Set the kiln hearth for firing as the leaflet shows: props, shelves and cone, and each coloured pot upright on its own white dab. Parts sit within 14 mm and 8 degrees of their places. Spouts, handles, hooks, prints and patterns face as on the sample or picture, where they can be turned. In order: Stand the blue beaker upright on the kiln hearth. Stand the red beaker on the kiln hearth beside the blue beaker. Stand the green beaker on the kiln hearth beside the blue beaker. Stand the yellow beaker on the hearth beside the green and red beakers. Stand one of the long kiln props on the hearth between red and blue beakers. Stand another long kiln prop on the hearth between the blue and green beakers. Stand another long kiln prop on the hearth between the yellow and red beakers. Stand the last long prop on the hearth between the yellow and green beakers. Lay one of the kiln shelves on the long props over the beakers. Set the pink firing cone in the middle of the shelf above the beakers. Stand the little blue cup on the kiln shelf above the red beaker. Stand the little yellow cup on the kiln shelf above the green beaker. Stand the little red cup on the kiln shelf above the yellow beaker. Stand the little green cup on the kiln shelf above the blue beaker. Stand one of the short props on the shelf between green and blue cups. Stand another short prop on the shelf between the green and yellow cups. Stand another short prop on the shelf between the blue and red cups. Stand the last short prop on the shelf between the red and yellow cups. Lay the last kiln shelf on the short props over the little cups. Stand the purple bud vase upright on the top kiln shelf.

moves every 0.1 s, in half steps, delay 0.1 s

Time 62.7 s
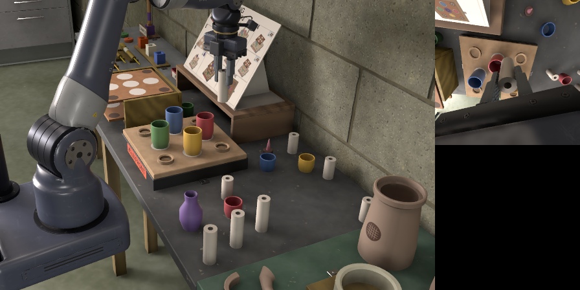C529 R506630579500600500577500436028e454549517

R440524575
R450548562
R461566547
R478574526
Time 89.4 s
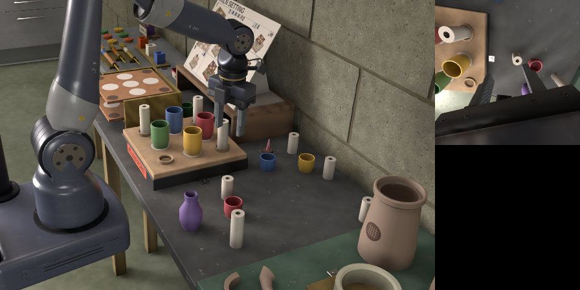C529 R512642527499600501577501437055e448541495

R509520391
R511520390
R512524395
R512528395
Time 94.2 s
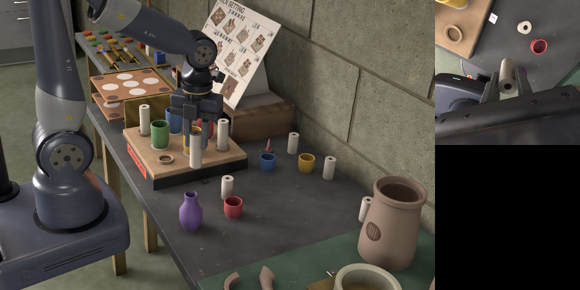C529 R491644515500600500596500474028e429537485

R442508587501472502500
R443512585500474500500
R445518581500476500500
R453524572501482502500
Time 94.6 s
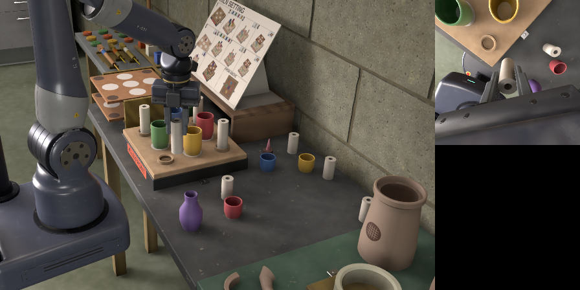C529 R479646533501600499600499493028e429537487

R462530557501488502500
R478530533
R492526512
R498514501
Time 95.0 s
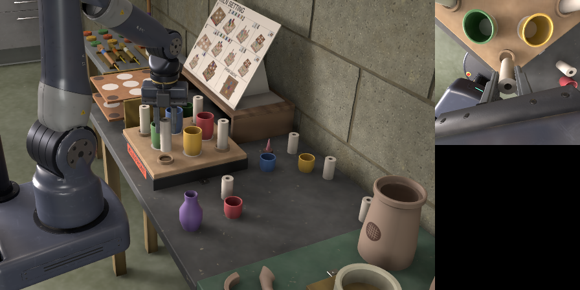C529 R472652543500600499600500501028e432538493

R500504500
hold
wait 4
R503500497
hold
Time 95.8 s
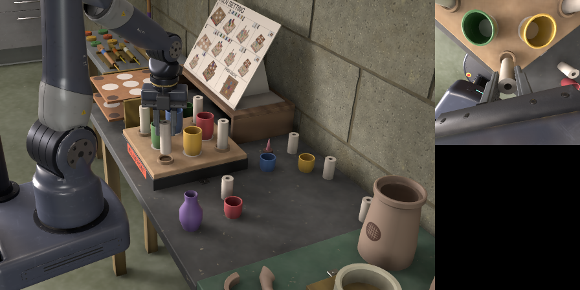C529 R472653543500600499600500501028e433538494

hold
R499498498
R499500498
R500510500
R498520501
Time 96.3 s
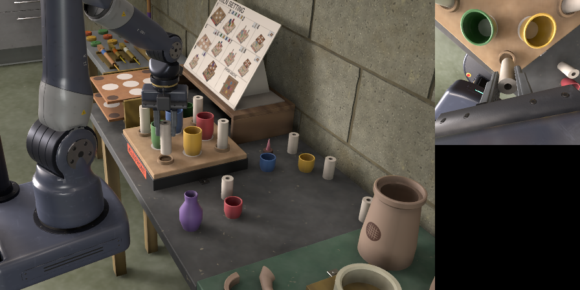C529 R472654543500600500600500501028e434538494

R498526501
R499524498
R502518499
R502510499
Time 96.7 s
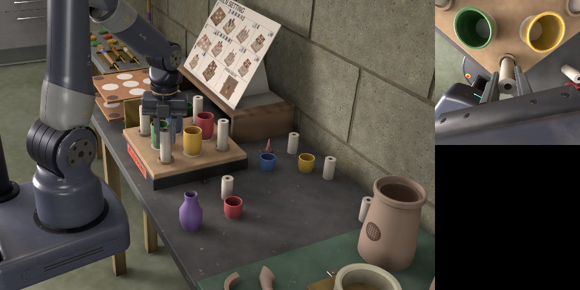C529 R471659544500600499600500501028e436539498

R502506499502500499500
hold
hold
R502498499500500500518
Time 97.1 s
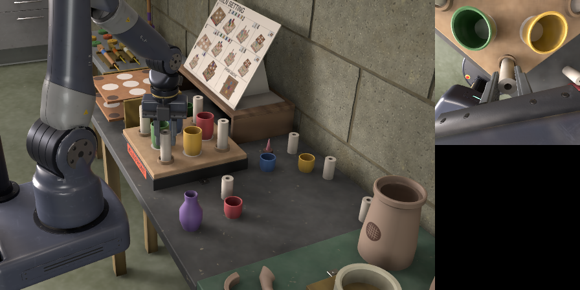C529 R472660544500600500600500501028e437539499

hold
hold
hold
R499500498
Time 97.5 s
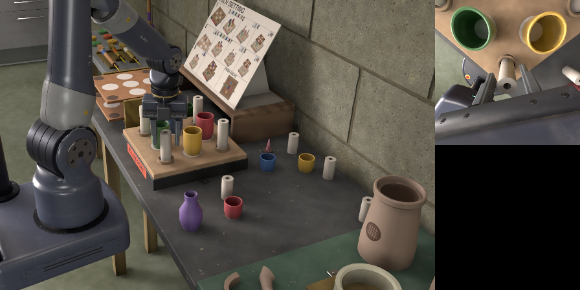C529 R472660544500600500600500501046e437539499

hold
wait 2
R500480497
R499458498
R495432504500500497500
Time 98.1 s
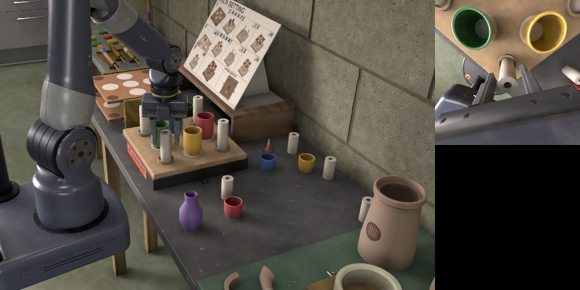C529 R472657544500600500600500501046e435539496

R488416510501498494488
R469420523503496487500
R454438538505494478500
R443460547507494471500
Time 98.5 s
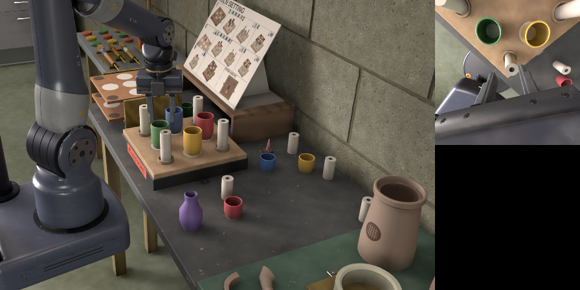C529 R467641547508600502600492503034e426537484

R442474550509492470500
R442486550510492468500
R442494550509492467500
R441498551509492467500
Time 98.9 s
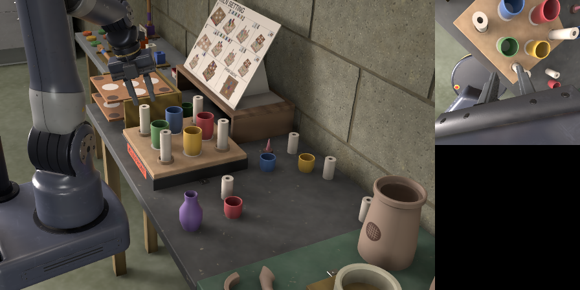C529 R456636557528596508596471507034e425537482

R442500553509492467500
R442504553509492467500
R442506553509494467500
R444508551510494468500
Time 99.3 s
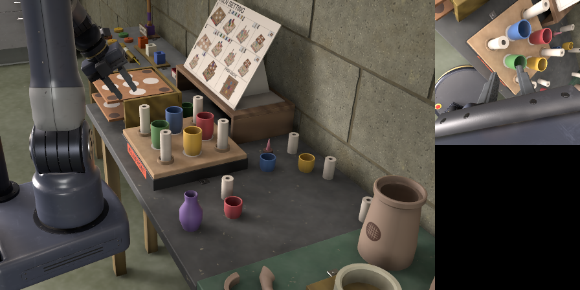C529 R442637570554583517582444510034e422538496

R442510550510492468500
R442510550507492468500
R444510551507492468500
R445514553509492467500
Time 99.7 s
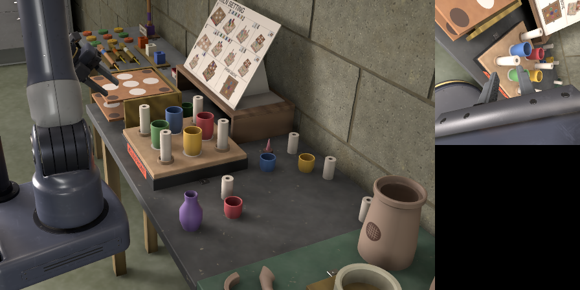C529 R429639581571566525566425510034e411543513

R444514551509492467500
R445514550509492467500
R445516553509492467500
R448520553509490467500
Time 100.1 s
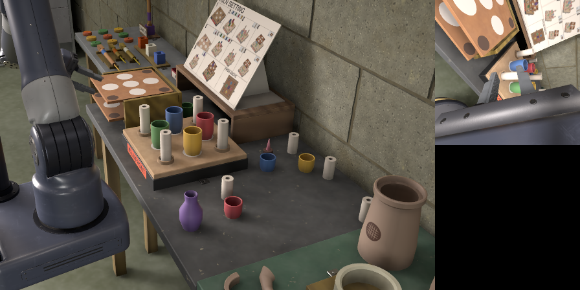C529 R416642593584544533544410508034e396555529

R449520552509492467500
R452522555509492467500
R454526558507492468500
R464534560506492469500
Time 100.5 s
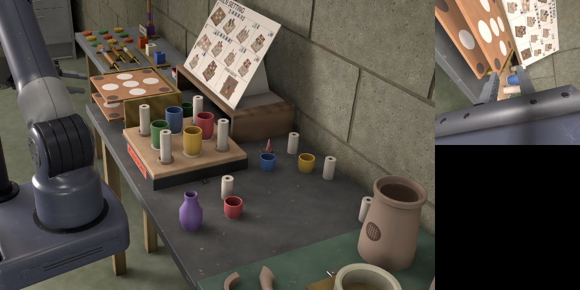C529 R406646604589522539522403504034e386567538

R477542563507492471500
R503542554505494481500
R527540542504496489500
R533528527
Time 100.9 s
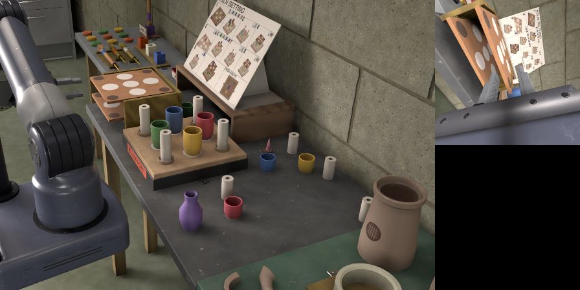C529 R401654617590502544502400501034e379586550

R525516515
R514506504
R506502501
hold
